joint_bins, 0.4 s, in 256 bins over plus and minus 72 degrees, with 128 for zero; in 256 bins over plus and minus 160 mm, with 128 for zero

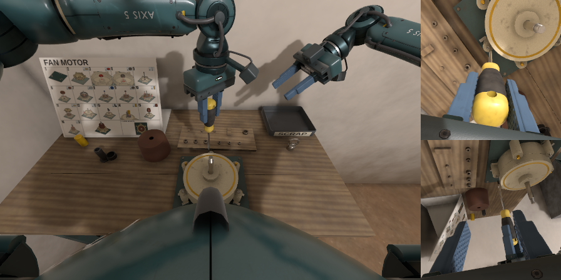R joints 100 49 -97 72 -35 87 97, 508 -205 254, -20 72 -66, -97 -26 1, 52. L joints 111 14 -97 92 -70 89 -62, 427 2 230, -1 2 -100, -67 74 2, 32. Torso joints 385. Base. Head 0 49. Camera 108 0 490, 66 0 -75, 0 -100 0

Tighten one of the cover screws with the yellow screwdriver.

128 128 128 128 128 128 128 121 134 127 120 127 135 122 215 1 128 128 128 128 128 128
